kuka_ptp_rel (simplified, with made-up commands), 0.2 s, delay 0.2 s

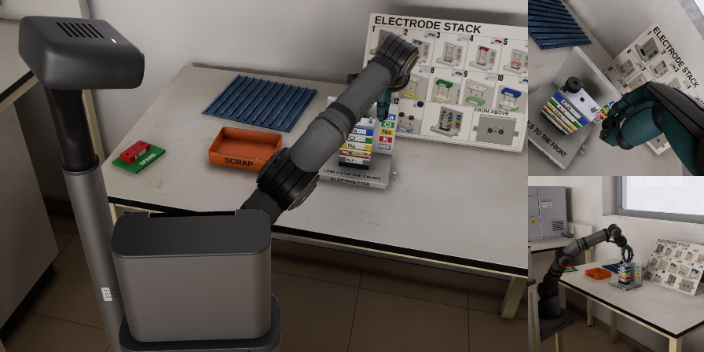R joints -77 -30 -108 56 -13 78 -29, 354 -370 180, 0 0 -100, 97 -25 0, 18, tips 12 24 104, 18 54 105, 4 56 105. Torso joints 290. Base. Camera -731 -79 843, 79 -2 -61, -4 -100 -1

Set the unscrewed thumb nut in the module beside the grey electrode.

PTP_REL {A1 4.15, A2 0.57, A3 1.42, A4 7.47, A5 1.37, A6 -5.74, A7 -1.62}
GRIP(3.0)
SET_index({index_x 0.6, index_y 1.6, index_z 0.6})
